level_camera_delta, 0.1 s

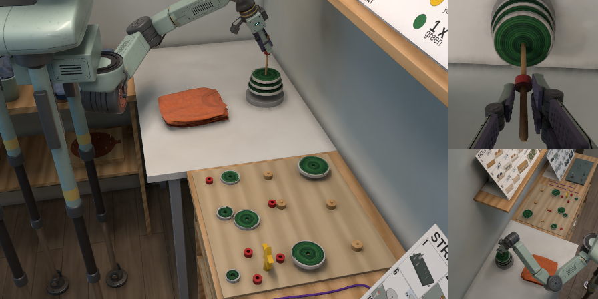R 151 716 1557, 45 88 13, -27 0 96, 20. Base. Camera 1728, 0 60 80, 100 0 0

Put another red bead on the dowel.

R500542500500500500490 B500500500
